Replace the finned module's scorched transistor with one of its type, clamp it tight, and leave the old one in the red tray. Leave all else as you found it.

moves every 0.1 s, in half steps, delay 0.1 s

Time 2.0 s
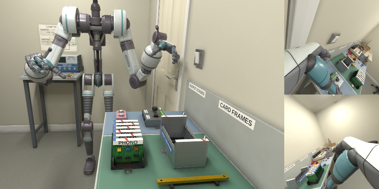C517 R397540463584542467484460410119t521486652i530630654m506630655e312577600 L532521526457551425410488543119t521513652i530370654m506370654e495584636

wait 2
B501499501
B501497503
B502495505
B502493506
B503492507
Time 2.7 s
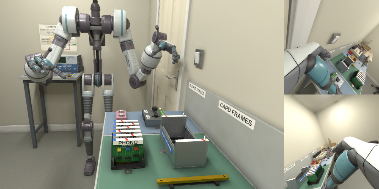C517 R398540463585542468485460409119t521486652i530630654m506630655e311577598 L532521526458551425410488542119t521513652i530370654m506370654e493584636

B504490509
B505489510
B505487512
B506486513
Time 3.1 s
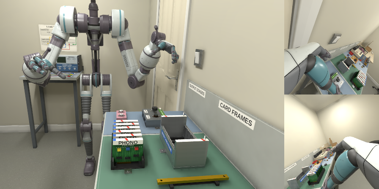C517 R399540460586542470487460409119t521486652i530630654m506630655e308577593 L531521527460551423409488539119t521513652i530370654m506370654e489584636

B506484515
B507483516
B508481517
B509479518
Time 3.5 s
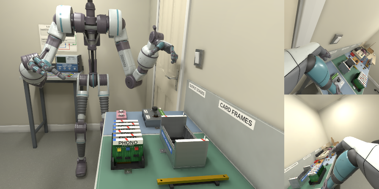C517 R401540457587542473491460409119t521486652i530630654m506630655e305577585 L530521529463551422407488536119t521513652i530370654m506370654e483584636

B509478520
B509477522
B510476523
B511474524
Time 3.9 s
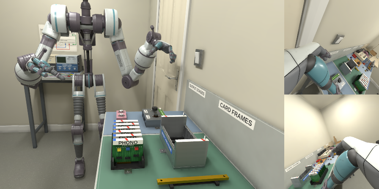C517 R403540451588542478496461408119t521486652i530630654m506630655e300577574 L528521531468551420405488530119t521513652i530370654m506370654e475584635

B511473525
B512472526
B512470527
B513469528
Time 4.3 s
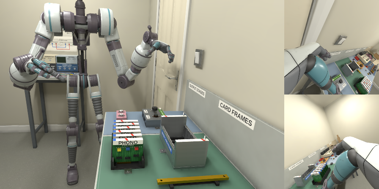C517 R407540445589542484503460408119t521486652i530630654m506630655e295577559 L526521534474551418404488524119t521513652i530370654m506370654e466584633

B513468529
B514467530
B514466532
B515465533
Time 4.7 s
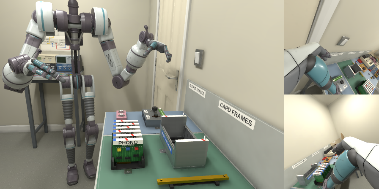C517 R412540439590542492510460409119t521486652i530630654m506630655e291577543 L523521536481551416402488516119t521513652i530370654m506370654e454584631

B515464533
B516463534
B516462535
B517462536
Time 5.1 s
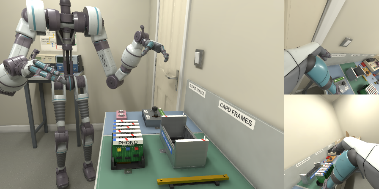C517 R418540431591542501519460410119t521486652i530630654m506630655e288577523 L520521540489551414401488506119t521513652i530370654m506370654e442584627

B517461536
B517460537
B517459537
B518459538
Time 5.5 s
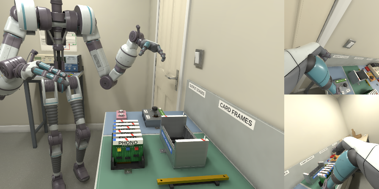C517 R426540424590542510528460413119t521486652i530630654m506630655e286577502 L516521542498551414401488496119t521513652i530370654m506370654e429584621

B518458539
B518458539
B518458539
B519457540
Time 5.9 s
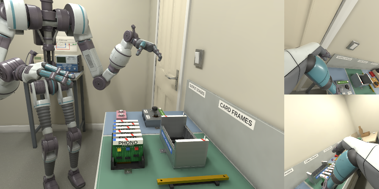C517 R434540418589542520537461416119t521486652i530630654m506630655e287577480 L511521545507551414402488485119t521513652i530370654m506370654e417584614

B519457541
B519456540
B519456540
B519456540
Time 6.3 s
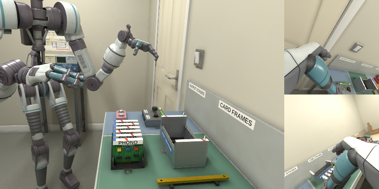C517 R444540412586542530547460421119t521486652i530630654m506630655e291577457 L506521547517551415404488474119t521513652i530370654m506370654e404584604

B519457541
B519457541
B519456541
B518456540
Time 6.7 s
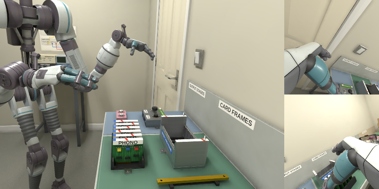C517 R455540407582542539555460427119t521486652i530630654m506630655e298577434 L501521548526551418408488463119t521513652i530370654m506370654e393584594

B518456540
B519457540
B519457540
B518458540
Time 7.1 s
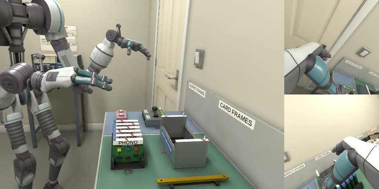C517 R465540403577542548563460434119t521486652i530630654m506630655e306577413 L495521549535551421412488453119t521513652i530370654m506370654e383584582

B518458539
B518458539
B518458538
B517459538
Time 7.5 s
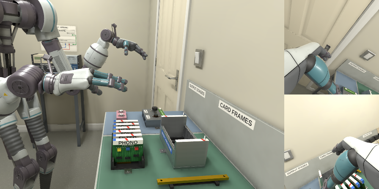C517 R478540401570542557571460442119t521486652i530630654m506630655e317577393 L489521549545551426419488443119t521513652i530370654m506370654e375584570

B517460537
B517461536
B517462535
B516462535
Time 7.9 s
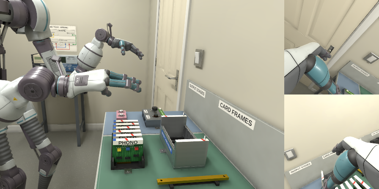C517 R487540400565542564576460449119t521486652i530630654m506630655e329577376 L485521549551551431425488435119t521513652i530370654m506370654e368584558

B516463535
B515464534
B515465532
B514466531
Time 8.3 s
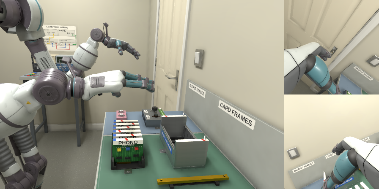C517 R497540401558542570581461456119t521486652i530630654m506630655e342577361 L480521548558551436431488428119t521513652i530370654m506370654e363584546

B514467531
B514468530
B513469529
B512470527
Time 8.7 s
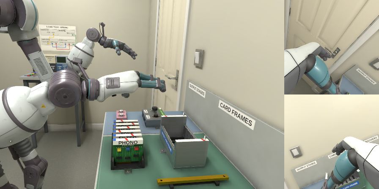C517 R505540402552542574584460463119t521486652i530630654m506630655e354577349 L476521547563551441438488423119t521513652i530370654m506370654e360584535

B512471526
B511472525
B511474524
B510475523
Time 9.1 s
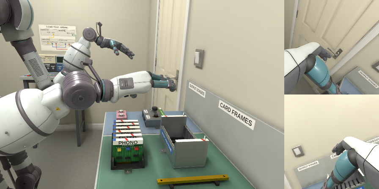C517 R512540403547542578587461470119t521486652i530630654m506630655e365577340 L473521546567551446443488418119t521513652i530370654m506370654e358584525

B510477522
B509478520
B508480519
B508481517
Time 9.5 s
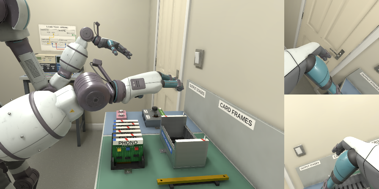C517 R518540404542542581588461475119t521486652i530630654m506630655e375577333 L470521545570551450448488415119t521513652i530370654m506370654e357584518

B507482516
B507484515
B506485514
B505487512
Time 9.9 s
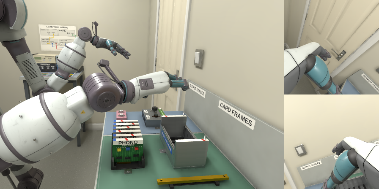C517 R523540406538542582589461479119t521486652i530630654m506630655e383577328 L468521544573551453452488413119t521513652i530370654m506370654e356584512

B504488510
B504490509
B504492508
B503494506
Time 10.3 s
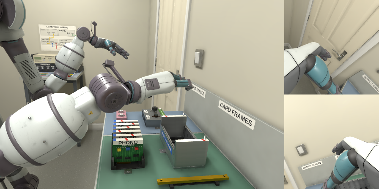C517 R525540407536542583590460481119t521486652i530630654m506630655e387577325 L467521543574551455455488412119t521513652i530370654m506370654e356584508

B502495504
B501496503
hold
hold
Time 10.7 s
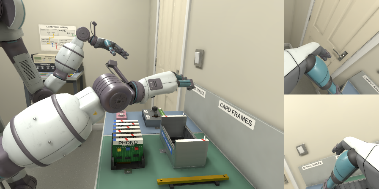C517 R527540407535542584590461483119t521486652i530630654m506630655e389577324 L467521543574551456456488411119t521513652i530370654m506370654e356584507

hold
hold
hold
hold
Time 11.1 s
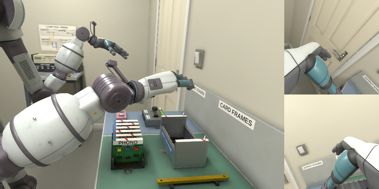C517 R526540407535542584590460483119t521486652i530630654m506630655e389577324 L466521543574551456456488411119t521513652i530370654m506370654e356584507

hold
hold
Ri501500500m501500500
Ri503500500m502500500
Rm503500500
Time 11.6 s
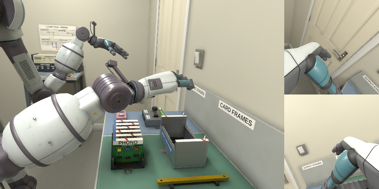C517 R526540407535542584590460482119t521486652i531629654m506630655e389577324 L466521543574551456456488411119t521513652i530370654m506370654e356584507

Ri502501500
hold
Ri501500500
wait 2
Li499500500m500502500
Li497500500m500524498
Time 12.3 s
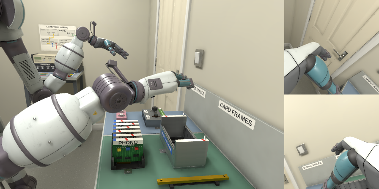C517 R526540407535542584590460482119t521486652i534630654m509630655e389577324 L466521543574551456456488411119t521513652i530370654m506370654e356584507

Li494500500m500554482
Li493500499m502566454
Lm503546449
Lm502519464
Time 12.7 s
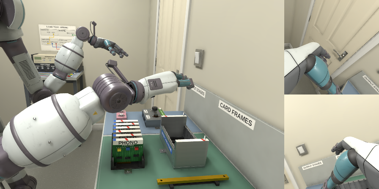C517 R526540407535542584590460482119t521486652i534630654m509630655e389577324 L466521543574551456456488411086t521514652i522374654m508441612e356584507

hold
Lm500502492
Ri500498501 Li499501500m500501495
R497504512498500504500t500503501i500493501m500496500 L510508494500504500500t500497501i499504501
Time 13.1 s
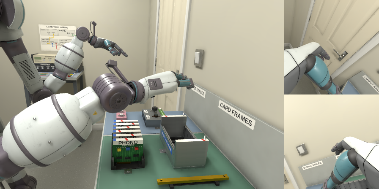C517 R526540407535542584590460482119t521486652i534630654m509630655e389577324 L466521543574551456456488411083t521514652i522375654m508446595e356584507

R493510528496500510500t500507501i500490501m500493500 L527518487502512500500t500493501i500506500
R486518553493498520500t500510501i500490500m500490500 L547534478504520498500t500490501i500507499
R481524571491498528500t500510501i500491500m500490500 L563544473506528498500t500489500i500508499
R478528583489498532500t500510500i500490500m500489500 L574552467506534498500t500490500i500508499
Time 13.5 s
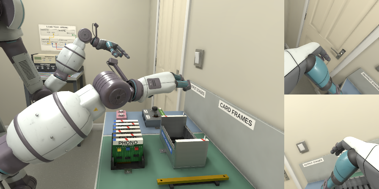C517 R524543414530548583594469484104t522495653i534617655m509621654e391579332 L473525539570551450447490416069t522505653i521385655m508446593e356584507

R478530587487498531500t500510500i500489500m500489500 L580554463506536498500t500490500i500509500
R478530585487498531500t500510500i500489500m500489500 L580556462506536496500t500490500i500510500
R480528581489498532500t500510500i500490500m500489500 L580554460506534496500t500489500i500511500
R483524565491500526500t500510500i500490500m500489500 L580554462506534496500t500489500i500511500
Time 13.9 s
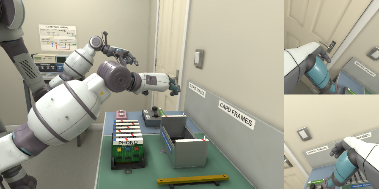C517 R519549431517559579599489487078t521508654i534604655m509607654e397580345 L488536531556553437428495431050t522492653i521397654m508446593e360582511

R488516548491500518500t500510500i500489500m500489500 L580554462506534498500t500489500i501511500
R493510526494500510500t500509500i500489500m500490500 L578554461506534498500t500490500i501510500e549482516
R498502510t500509500i500495500 L574550463506532498500t500490500i501511500e552480512
Rt500509500i500497500m500495500 L561542469504528498500t500491500i500504500
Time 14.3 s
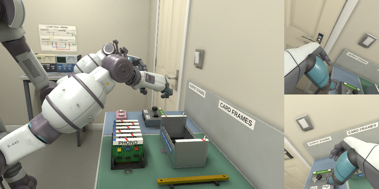C517 R517553440510564576599500487052t522520654i534590655m509594655e400580351 L503547523540556427413498450030t522479653i522410655m508446593e369579515

R500498498500498500500t500499500i500498500m500499500 L545526478504520496500t500490500i500504500
Rt501509498i499493498m500493498 L527516487502510498500t500497499i500505499m500499499
Rt500501500i500499500m500498500 L510508494t501484496i503521495m500500497
Rt500504500i500499500m500499500 Lt499500500i500501500m500499500
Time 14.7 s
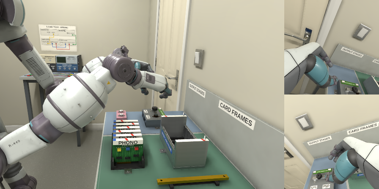C517 R517553440509565576599500488039t522527653i533585654m509588654e401580350 L511553519531557424408500462017t522469653i523418654m508446593e374576516

Rt500513498i500495499m500495499 Lt500500501i500498501m500500501
Rt500501500i500502500m500500501 Lt501489498i501508498m500500498
Rm500501501e502498492 Lt500501501i499496501m500500501
Re514488463 Lm500500501
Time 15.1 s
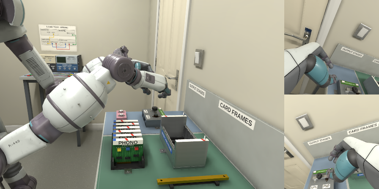C517 R517553440510564576599500488036t522531653i533587654m509587655e401579350 L511553519532557424408500461003t522459651i524427653m508446591e374576516

Re527474431
R500500498e534464413
Re536458414
Re536454418
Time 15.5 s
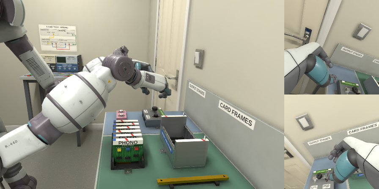C517 R517553440510565576599500487039t522529653i533588654m509588655e407573335 L511553519532557424408500461015t521467653i523417655m508446593e374577516

R500500500e537450424
R500500500e537446428
Re537442432
R500500498e537440436
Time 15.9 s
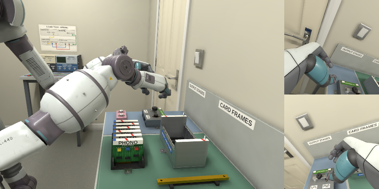C517 R517553440510565576599499487039t522528653i533588654m509588655e414563321 L511553519532557424408500461015t521467653i523417655m508446593e374577516

R500500498e537438442
Re536438446
Re536436452
Re536436456
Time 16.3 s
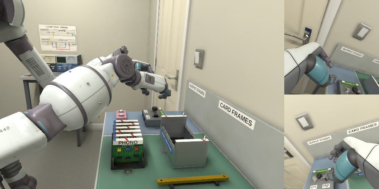C517 R517553440510564576599499487039t522528653i533588654m509588655e422550310 L511553519532557424408500461015t521467653i523417655m508446593e374576516

R500500498500500502500e536436460
Re525450471
hold
hold
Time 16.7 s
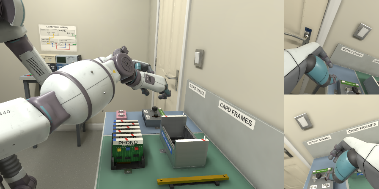C517 R517552440510564576599500487039t522528653i533588654m509588655e427541304 L511552519532557424408500461015t521467653i523417655m508446593e374576516

hold
hold
hold
R502504510492502502500
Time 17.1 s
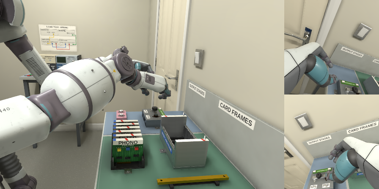C517 R517553440510564576599500487039t522528653i533588654m509588655e427541304 L511553519532557424408500461015t521467653i523417655m508446593e374576516

R503508522484504503500
R504510540474508507500
R508514548468510509500
R508516552464510510500e566484585
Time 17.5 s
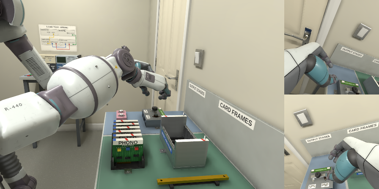C517 R518555445510576565598502482039t522528653i533588654m509588655e434541314 L511553519532557424408500461015t521467653i523417655m508446593e374576516

R508518550462510508500e566478591
R508516550462512508500e564476597
R508516552462512510500
R508516552462510510500
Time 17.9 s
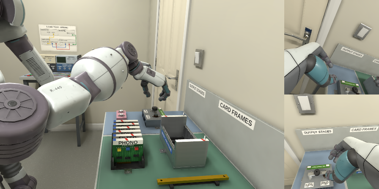C517 R519559453509588546597503475039t522528653i533588654m509588655e447536333 L511553519532557424408500461015t521467653i523417655m508446593e374577516

R508518552462510508500
R508520552462510508500
R508518552464512508500
R508514546468510509500
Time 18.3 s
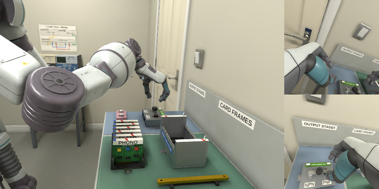C517 R520563463505598521595502467039t522528653i533588654m509588655e455531356 L511553519532557424408500461015t521467653i523417655m508446593e374577516

R506516538472508507500e522470587
R505518528480506505500
R503522518486504503500
R502528510492502502500
